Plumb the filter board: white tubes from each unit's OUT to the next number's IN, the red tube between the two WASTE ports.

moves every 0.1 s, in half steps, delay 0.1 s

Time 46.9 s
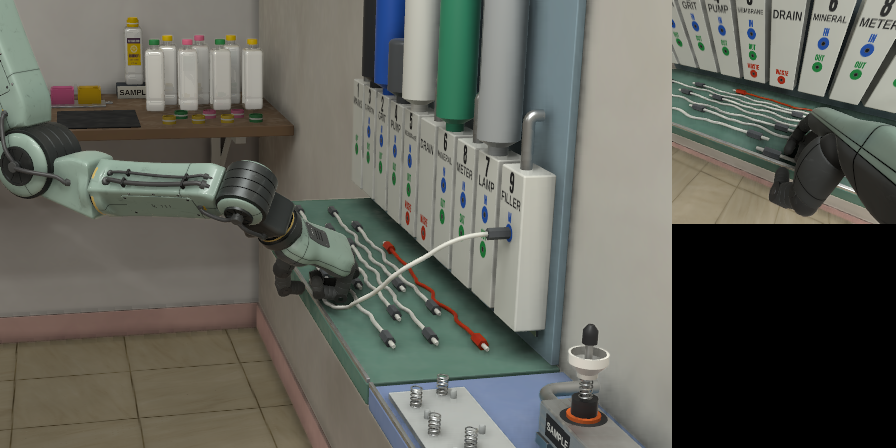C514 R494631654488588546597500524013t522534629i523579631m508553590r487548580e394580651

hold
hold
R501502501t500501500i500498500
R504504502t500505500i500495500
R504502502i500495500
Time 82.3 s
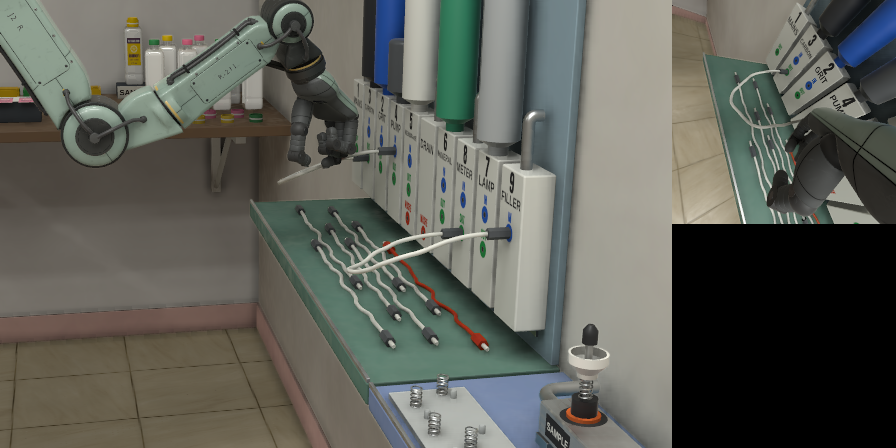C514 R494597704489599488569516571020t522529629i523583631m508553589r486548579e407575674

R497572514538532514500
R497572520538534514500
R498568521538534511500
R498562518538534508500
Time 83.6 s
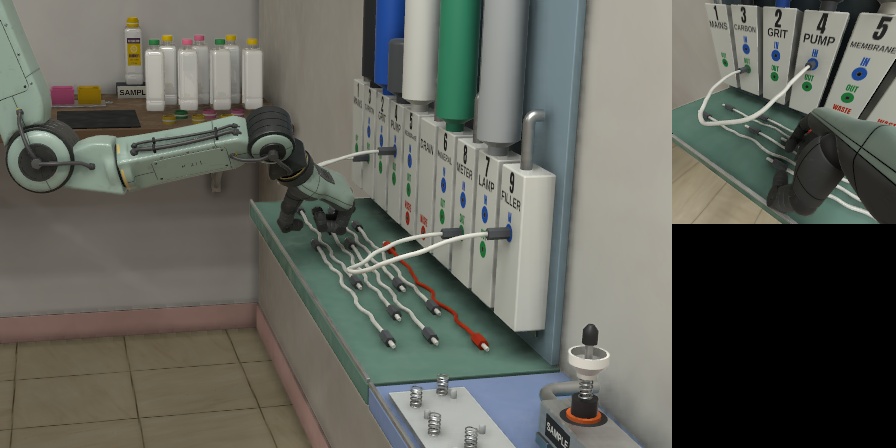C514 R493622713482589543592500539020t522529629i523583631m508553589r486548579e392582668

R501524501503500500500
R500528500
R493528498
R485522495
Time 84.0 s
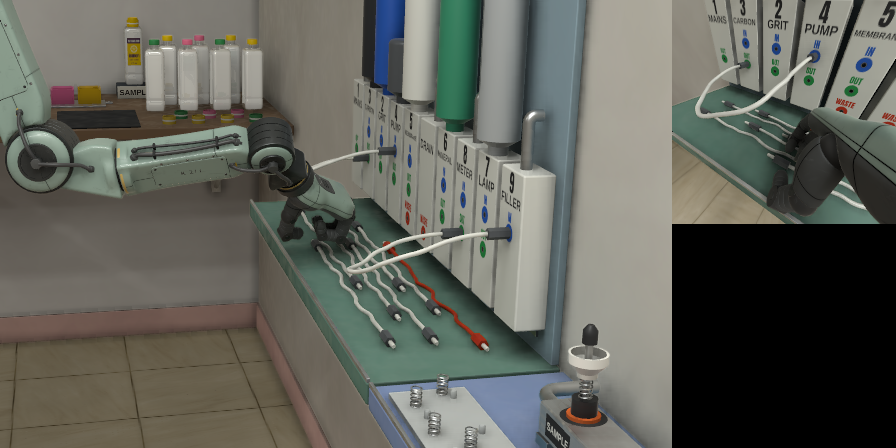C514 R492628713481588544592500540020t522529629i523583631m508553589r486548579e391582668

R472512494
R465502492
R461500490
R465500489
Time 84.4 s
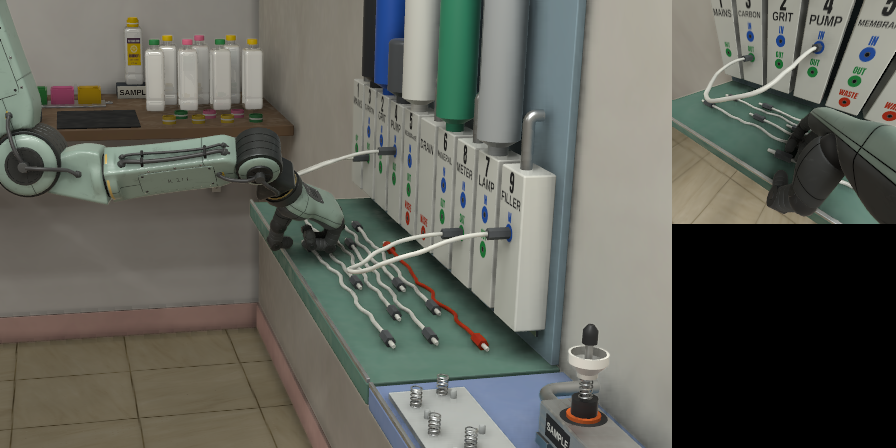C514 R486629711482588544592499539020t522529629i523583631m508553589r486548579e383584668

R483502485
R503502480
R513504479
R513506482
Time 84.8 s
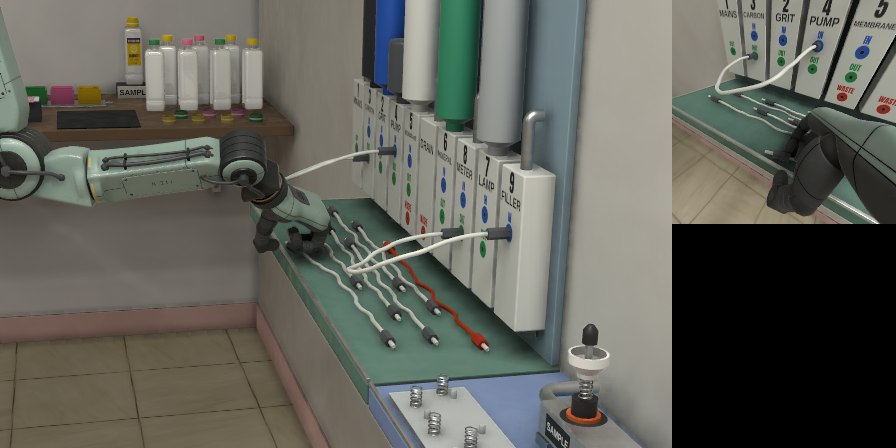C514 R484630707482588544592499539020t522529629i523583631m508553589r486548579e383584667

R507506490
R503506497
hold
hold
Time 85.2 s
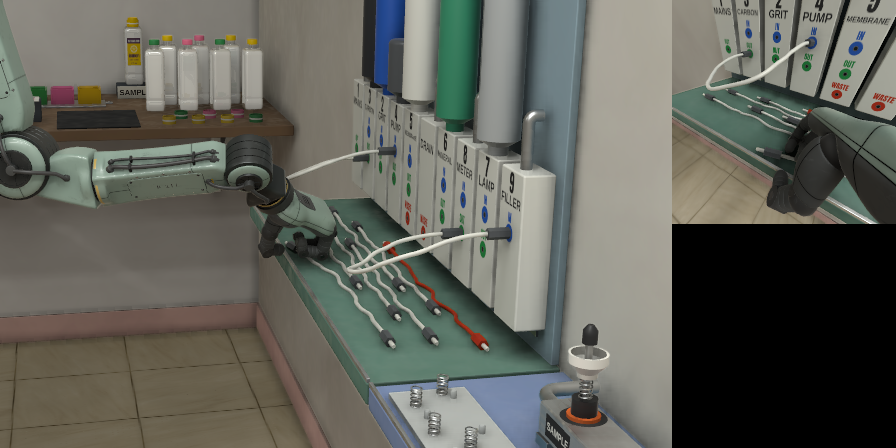C514 R485631706481588544592500540020t522529629i523583631m508553589r486548579e384584666

hold
R499502501t500503500i500496500
R497504500t500505500i501495500
Ri501495500
R499502499i501495500
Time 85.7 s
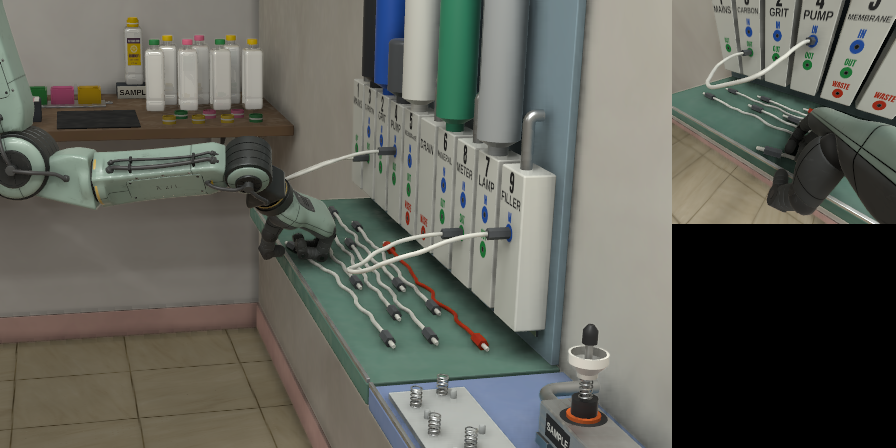C514 R485631706482588544592500540014t523533629i523579630m508553589r486548579e383584666

Rt499500500i500495500
R497500500t500496500i500495500
R497500500i500495500
Ri501495500
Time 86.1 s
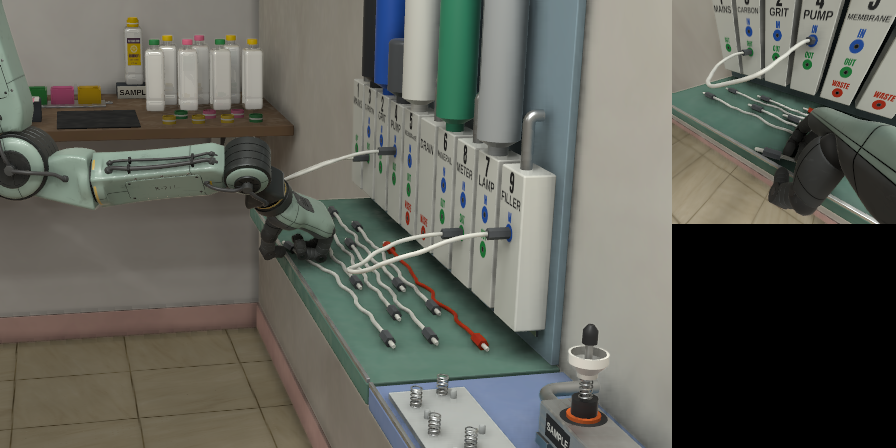C514 R484631706482588544592500539013t522531629i524573631m508553589r486548579e383584666

R499500499i501495500
Ri501495500
Ri501495500
Ri500495500
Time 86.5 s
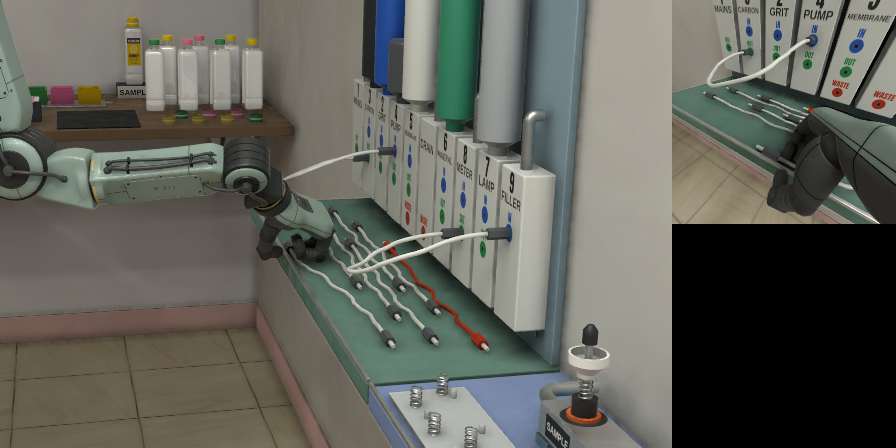C514 R484631705482588544592500539011t522530629i525567631m508553589r486548579e383584666

Ri500494499
Ri501494499
R497500500i501497499
R494498500t500503499i501496497
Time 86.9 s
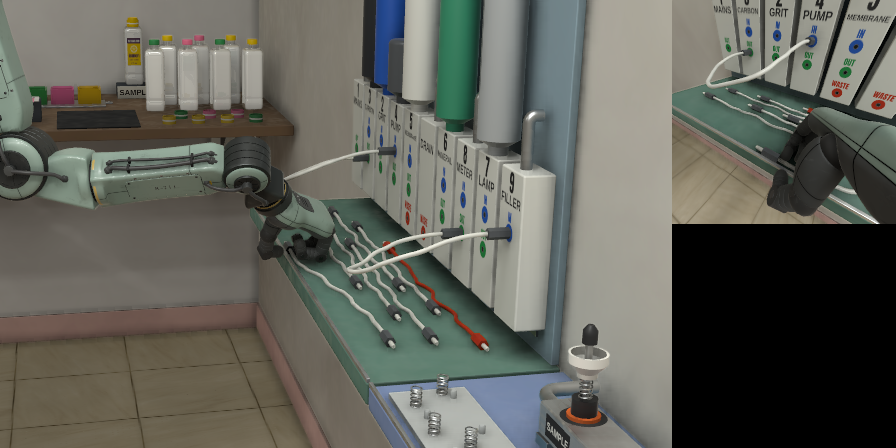C514 R485631705482588544592500539010t522530629i525565632m508553589r486548579e383584666

R493496498t500506498i501494496m500500496r500500497
R492496500t500508498i501492495r500500496
Ri501492496m500500496
R497498500t500506499i501494498m500500496r500500497
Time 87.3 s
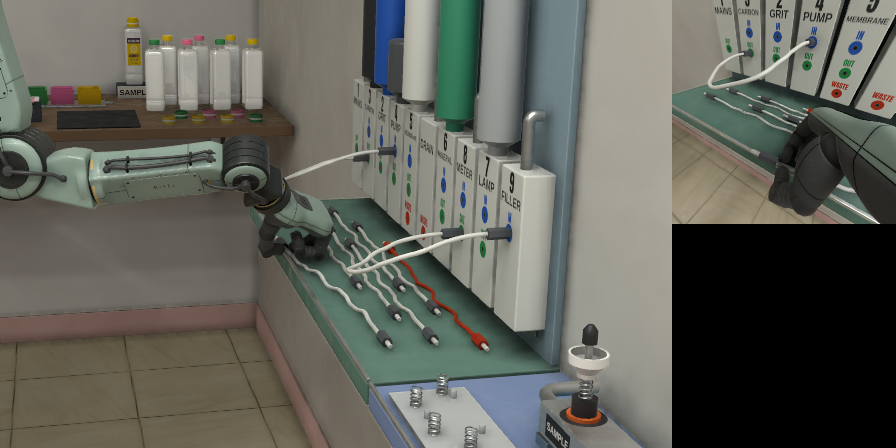C514 R483631705482588544592500539000t523537627i526559628m508553585r486548576e382584666

Rm500500496r500500497
Rt500505499m500500496r500500497
R500494500t500506498i501494497m500500496r500501497
R500486500t500507498m500500496r500501497
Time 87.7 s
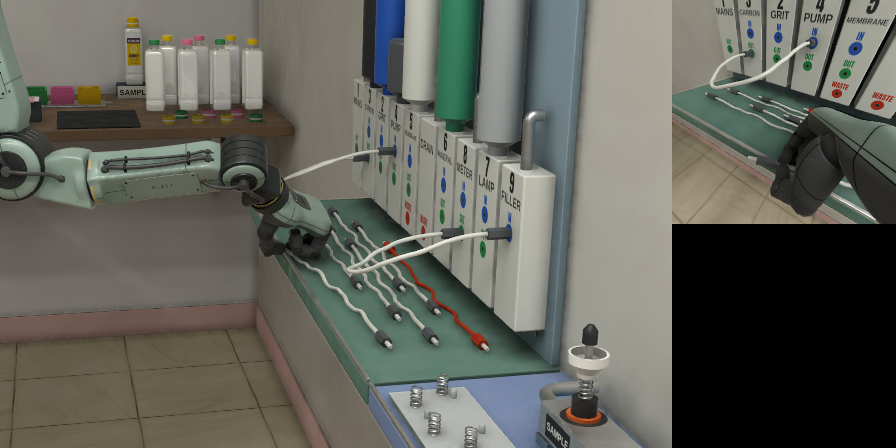C514 R483630705481588544592500539000t523539628i526558629m508553580r486548573e382584666

R504480502m500500497r500501497
R507478502m500501498r500501497
Rm500501498r500501498
R500496500t501508497r500502499
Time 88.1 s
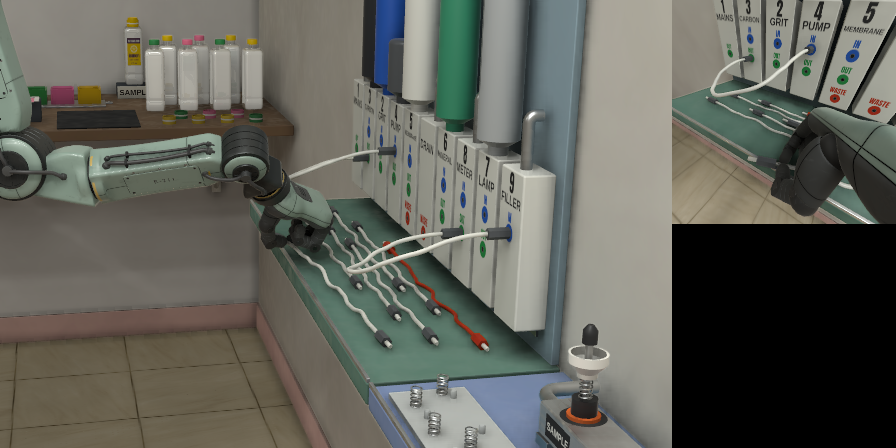C514 R484626705482588544592500539000t522539629i526558630m509554576r486550568e383584666

Rr500502499
hold
hold
R501496501
R500490500500504500500
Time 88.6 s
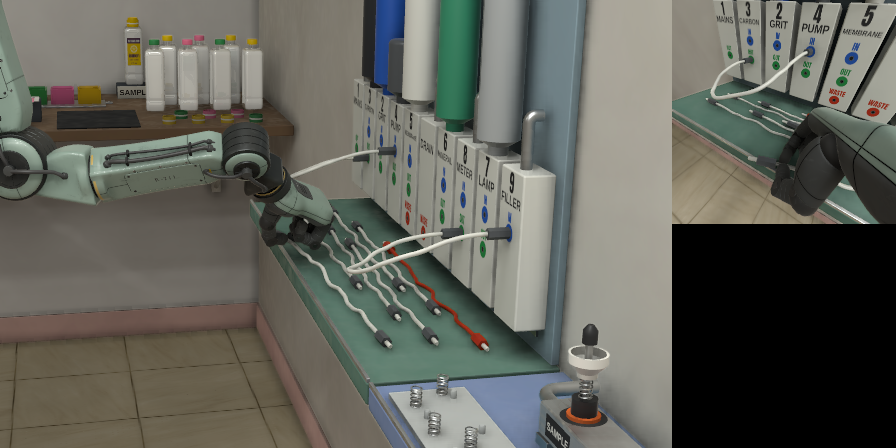C514 R484626705481588544592500539000t522539629i526559630m509554575r486552567e383584666

R494476503500514500500
R486462505500526500500
R471444513503536500500
R460432519503542500500
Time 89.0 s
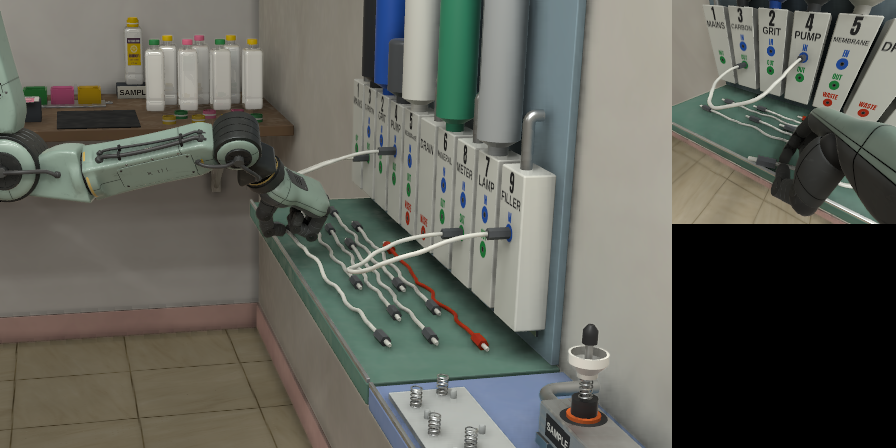C514 R482620706488588546597500526000t522539629i526559630m509554575r486552567e374586667

R458428526501544499500
R465430533501544499500
R473436539501544499500
R485446545501544499500
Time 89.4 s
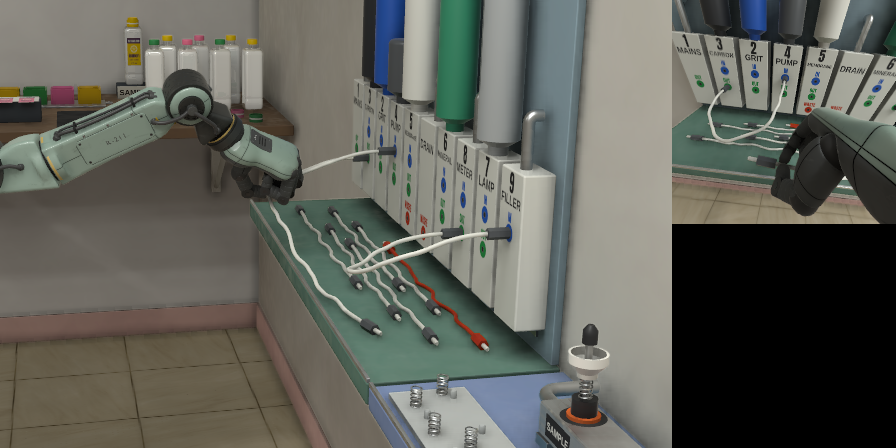C514 R475604713505587548600498492000t522539629i526559630m509554575r486552567e362587667

R496452551503544500500
R507460557503544500500
R514470561500542500500
R522478567500544500500
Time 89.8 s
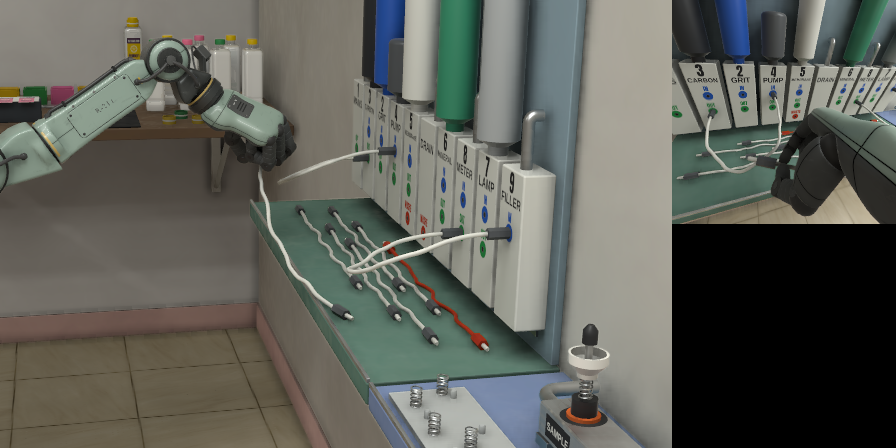C514 R475594724522587545591498460000t522539629i526559630m509554575r486552567e367586671

R532484574500550500500
R536488579501552501500
R539494579500552503500
R539498573500548503500
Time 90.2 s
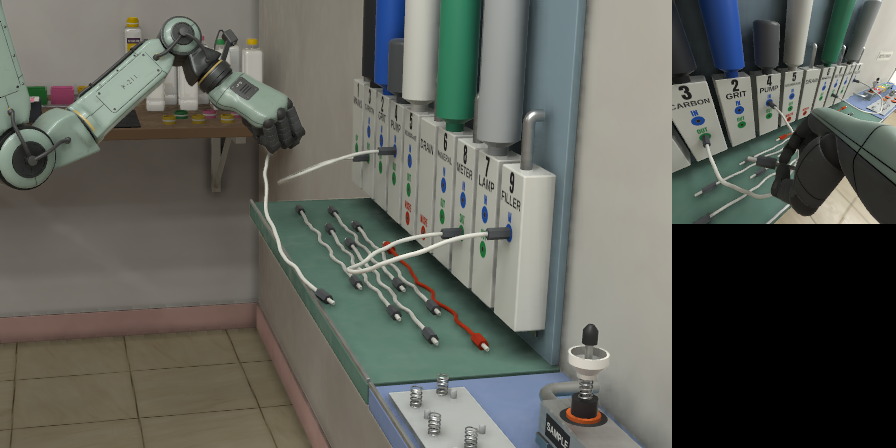C514 R482591740537586534570499429000t522539629i526559630m509554575r486552567e383581690

R536500565501542501500
R535502558501538501500
R533502552500534503500
R530500546500532503500
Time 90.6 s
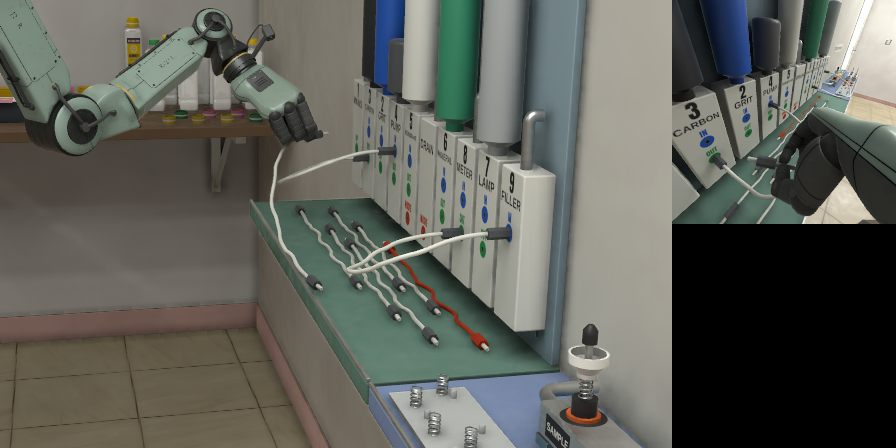C514 R492591755545587520541500409000t522539629i526559630m509554575r486552567e396571709

R529500542500530500500
R529502539500530500500
R529502531501528501500
R526500522501526501500
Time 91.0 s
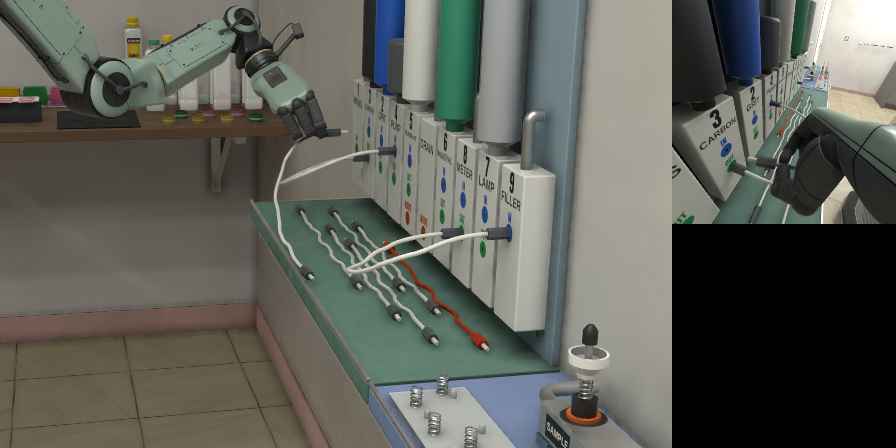C514 R498592763548587509518500402000t522539629i526559630m509554575r486552567e406557722

R518498510501518501500
R511498503
hold
hold
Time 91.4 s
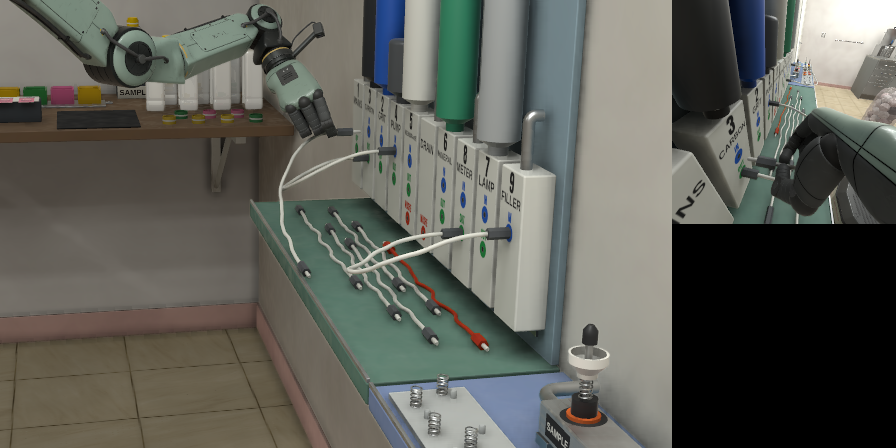C514 R501592764548587505510500401000t522539629i526559630m509554575r486552567e411550726

hold
hold
hold
hold
R503500500500502500500
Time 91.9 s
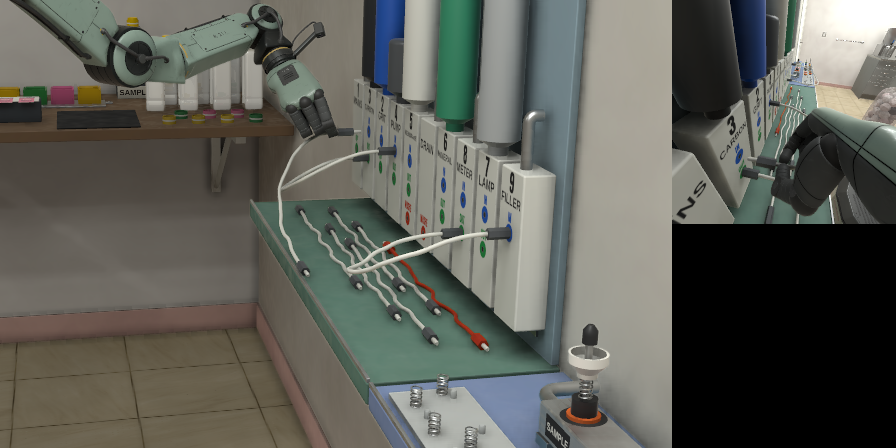C514 R501592764548587505511500401000t522539629i526559630m509554575r486552567e411551726

R507500502
R514498503500502500500
R518500505499504501500
R518498505
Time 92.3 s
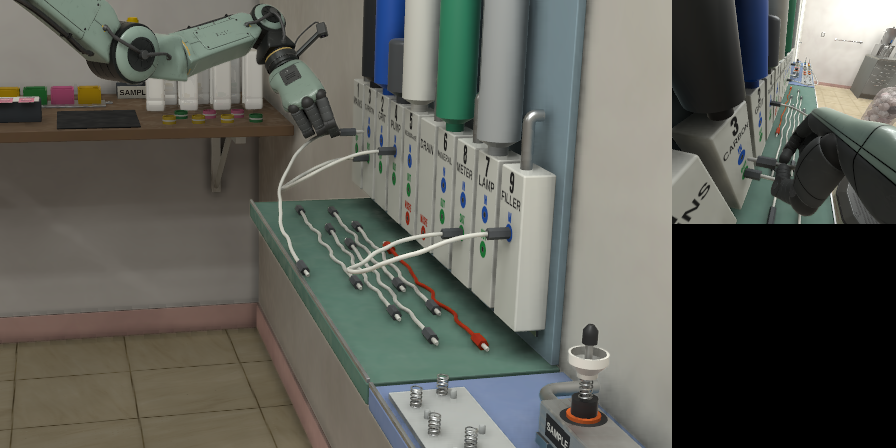C514 R504592765548587504508500400000t522539629i526559630m509554575r486552567e413546728

R517498503
R520500503
R524500505
R528498506
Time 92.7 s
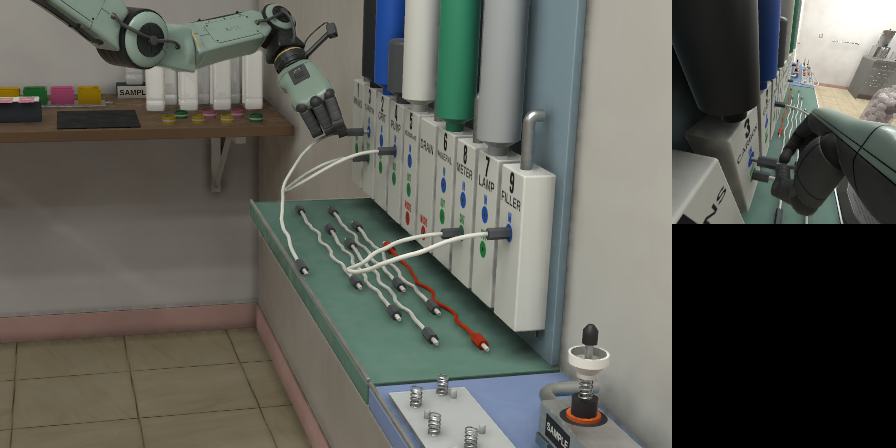C514 R508592766548588503508499400000t522539629i526559630m509554575r486552567e417541730

R528498506
R528496506
R523500503
hold
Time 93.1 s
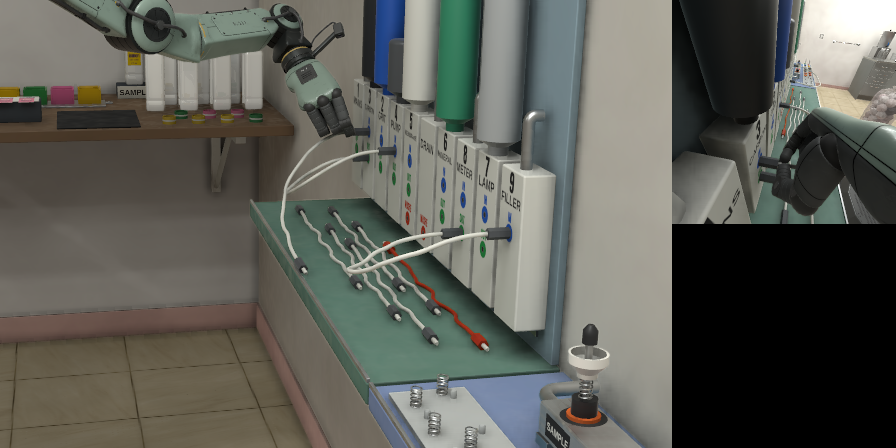C514 R509592766548588503508499400000t522540628i526560630m509554575r486552567e419537732

hold
R510498502
R499498499t501504498i500498498m500500502r500499503
R499500499t501500499i499508500m499499509r500497507
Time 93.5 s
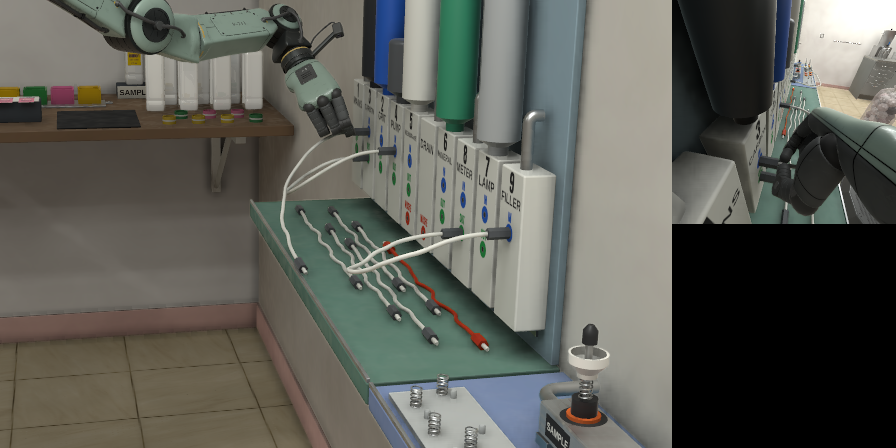C514 R509592766548587504508500400000t522540628i526560630m509554576r486552568e418540731

Rt501498500i498515501m499500509r500499508
Rt501497501i498515501m500499510r500499507
Ri499508501r500499506
Rt501500501i500501500m500499504
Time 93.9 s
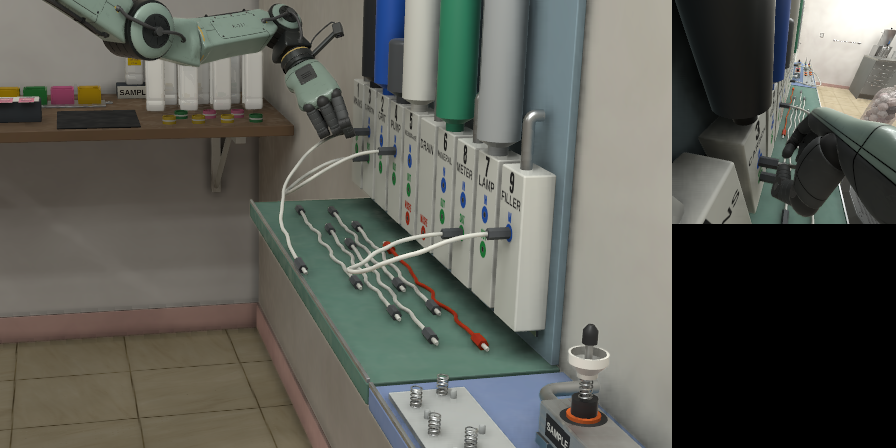C514 R509591766548588504508500400007t522538628i524575630m508552588r486549578e418540731

R499496499t501497501i500502500m500500502
R497488500t501494502i499503500
R492474497496492504500t501494501
R486462488490482507500t500498499
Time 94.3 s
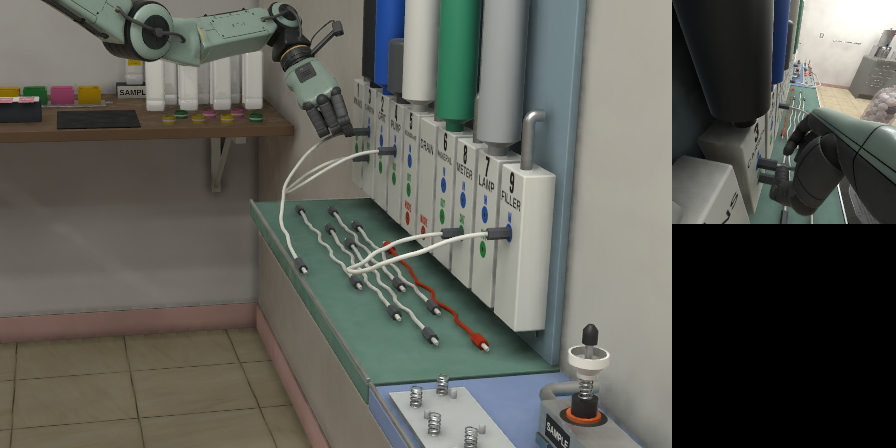C514 R509590766548588504509499400012t523533630i523578630m508552590r486549580e417541730

R481466471487476510500t500501499i500501500
R480480456487474510500
R480488447487474510500
R476494440484472509500
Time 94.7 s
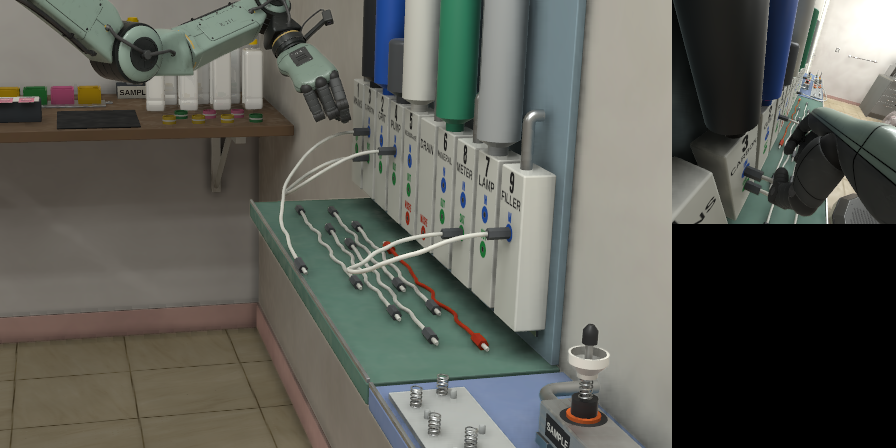C514 R504583758540592504530491405013t523533629i523579631m508552590r486549580e411554722

R475498430481468512500
R474502420480466514500
R473506413477462514500
R471512409474458516500
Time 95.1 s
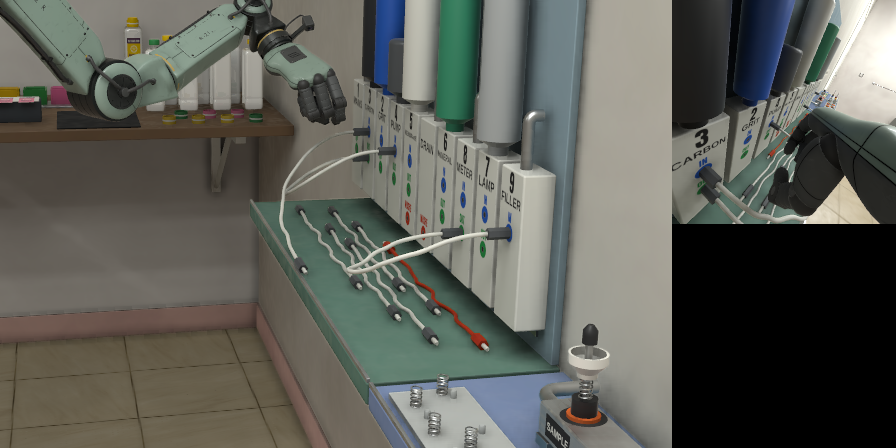C514 R498583743531595500552483416013t523533629i523579631m508552590r486549580e403568708

R473518407475456518500
R474524406475458518500
R477532409474458516500
R481538413474456516500
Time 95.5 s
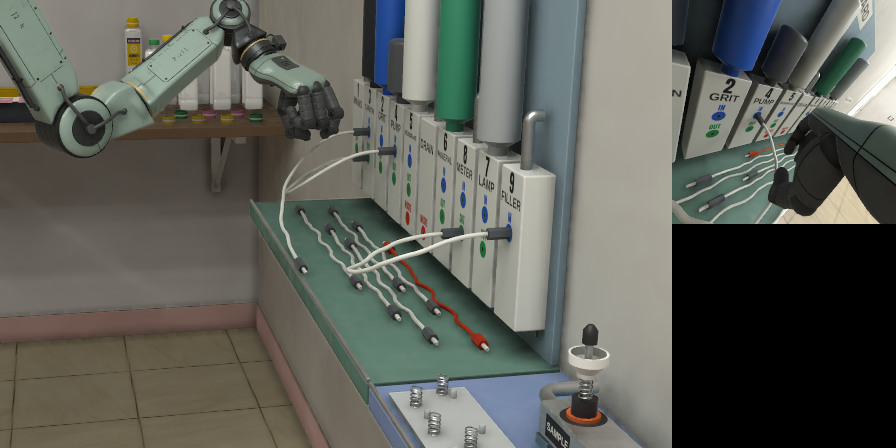C514 R491589720519598489581478445013t523533629i523579631m508552590r486549580e393578692

R484546416475456518500
R487554422477458516500
R489560425476458515500
R492564428474456516500
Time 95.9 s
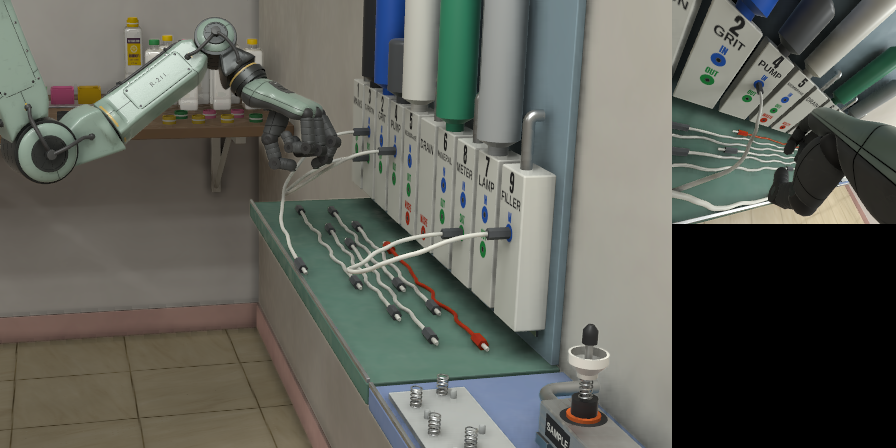C514 R488600701512596476596483479013t523533629i523579631m508552590r486549580e382584679

R492568430475456518500
R493568435477458516500
R494562453478458515500
R495554472480462514500
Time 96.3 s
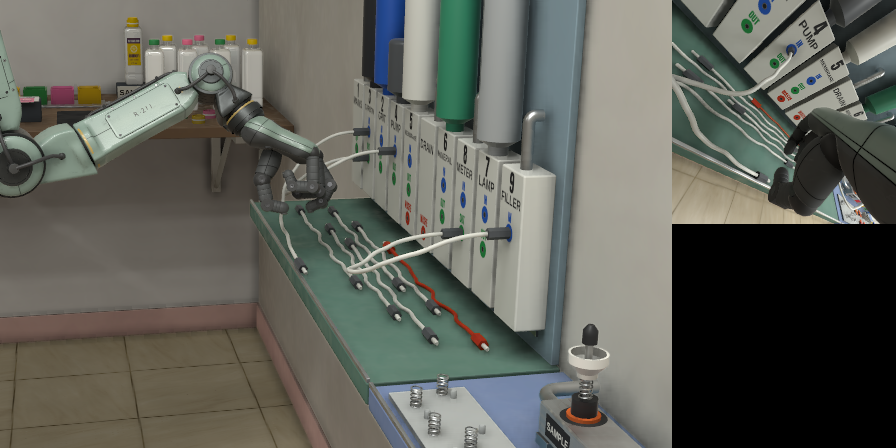C514 R487613688510593464599493510013t523533629i523579631m508552590r486549580e374586672

R496536490487478510500
R497520500494492503500
hold
hold
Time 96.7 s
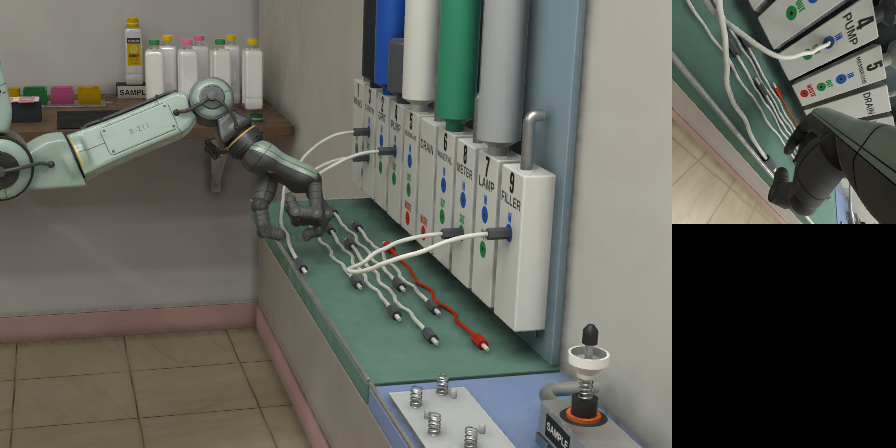C514 R486620686511590458597500525013t523533629i523579631m508552590r486549580e373586671

hold
hold
R500506503
R498516507
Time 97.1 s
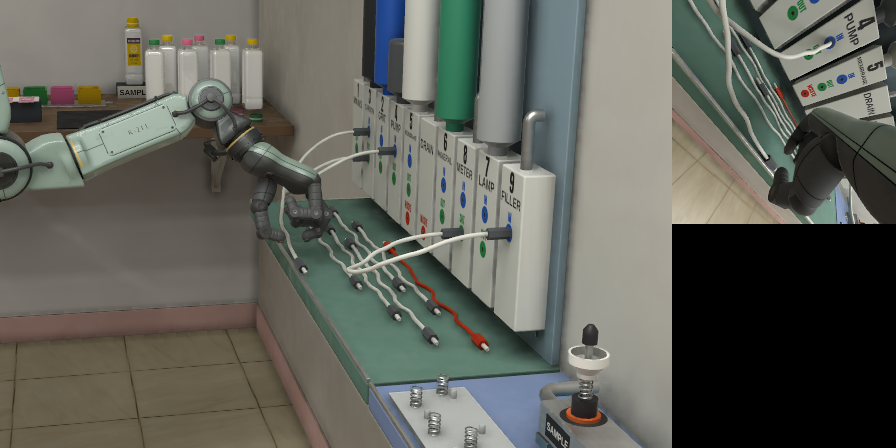C514 R486621686511590458597500524013t523533629i523579631m508552590r486549580e372586671

R497528511
R497536514
R497536511
R498530504
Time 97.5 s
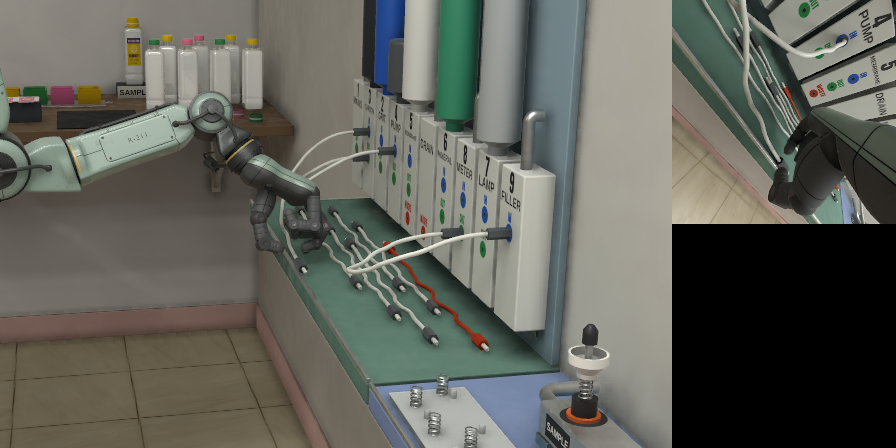C514 R486627689511590458597500524013t523533629i523579631m508552590r486549580e372586671

R499520501
R500510500
hold
R500502500
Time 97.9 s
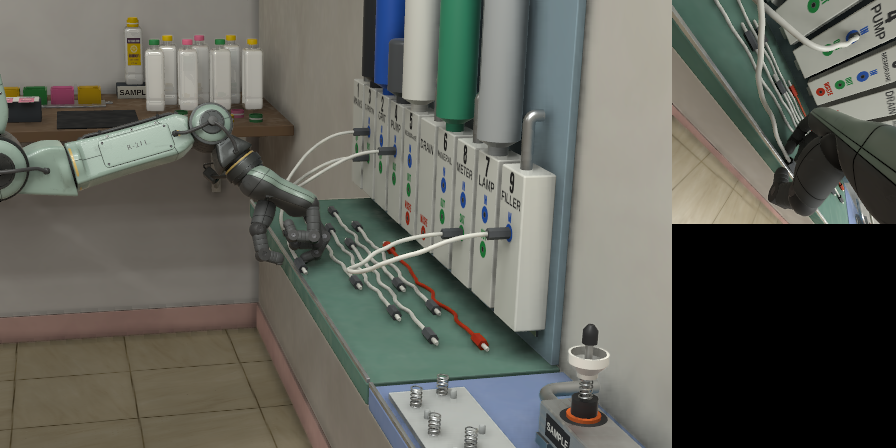C514 R485630689511590458597500524013t523533629i523579631m508552590r486549580e371586671

hold
hold
R504502502t499502500i500498500
R507504502t500505500i501495500
R507502502
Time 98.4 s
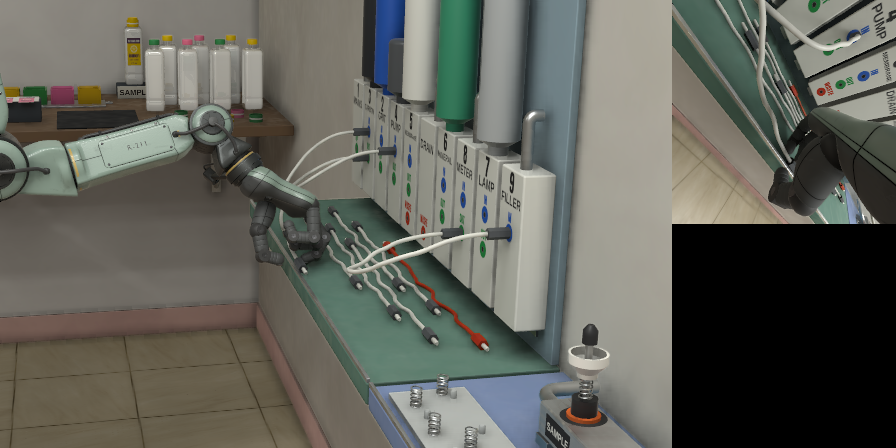C514 R486630689511590458597500524011t522534629i523578630m508552590r486549580e372586671

R507502502i500495500
R507502502i500495500
R507502502t499502500i500496501
R504502502t500502500i501496501
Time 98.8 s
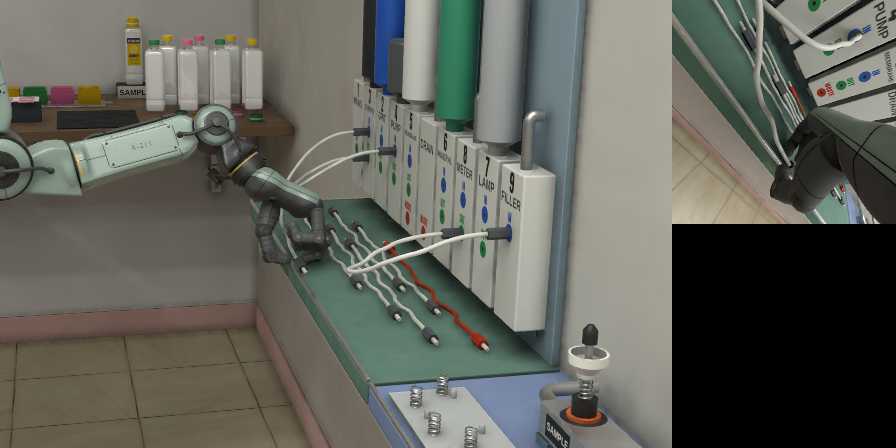C514 R488630689511590458597500524004t523538629i524570630m508552590r486549580e373586672

Rt500498499i501496500
Ri501495500
Ri500495500
Ri500496501
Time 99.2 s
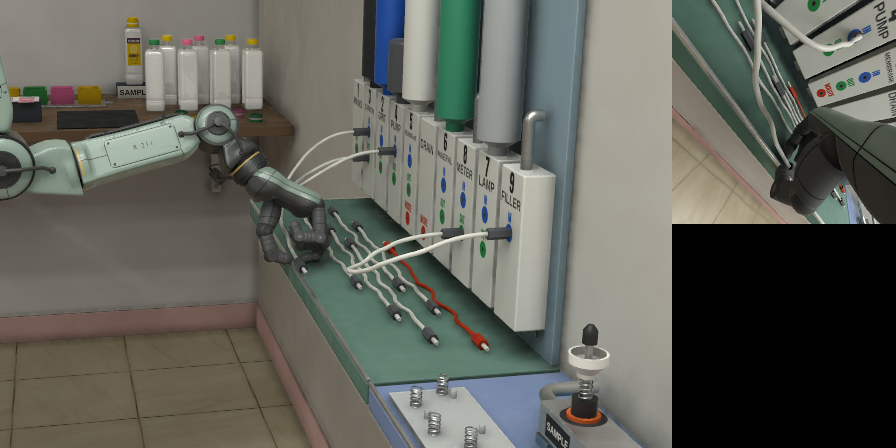C514 R488630689511590458597500524003t522537628i525565630m508552590r486549580e373586672

Rt500503499i500499499m500500499r500500499
R499500499t500507498i500497498m500500496r500500496
R499498499t501509497i501495497
R499496499m500500496r500500496
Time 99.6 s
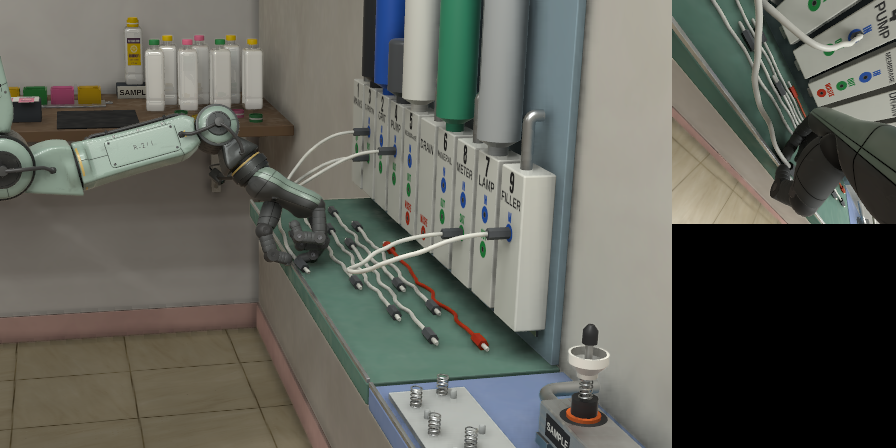C514 R488631689511590458597500524000t523539628i525562629m508552587r486549576e373586672

R499494501t500508497i501495498m500500496r500500497
R499494501t500508498m500500496r500500497
Rt499505499i500497500m500500496r500501497
Rt499503499i500498500m500500496r500501497
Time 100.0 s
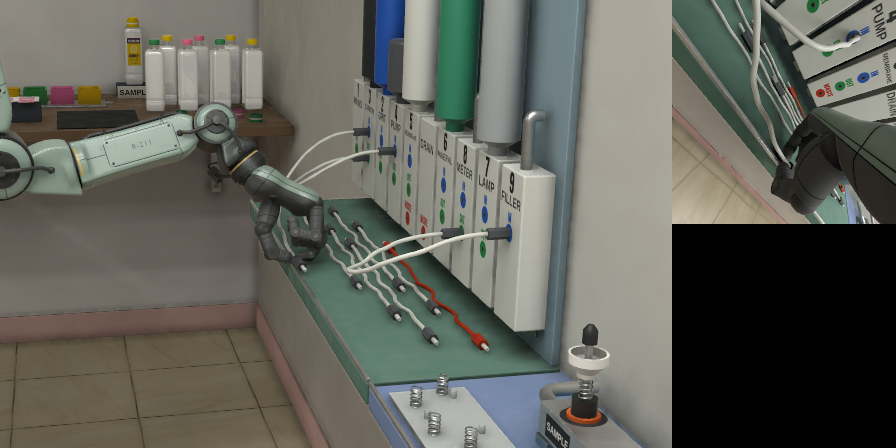C514 R487630689511590458597500524000t523541628i525562629m508552582r486549573e373586672

R499498499t499504499r500501497
R500494500m500501498r500501498
R500488500t500505498i501497499
R504480502
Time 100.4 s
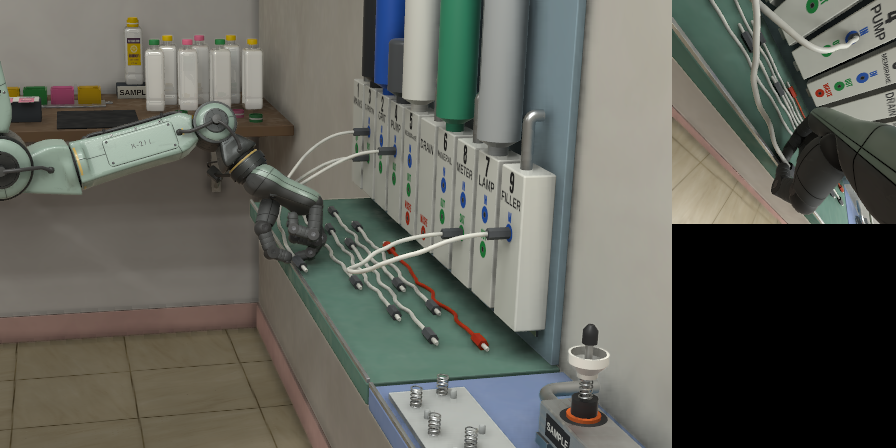C514 R487629689511590458597500524000t523541629i525562630m508553579r486550570e373586672

R507478502
R506486500501500501500
hold
R500498500
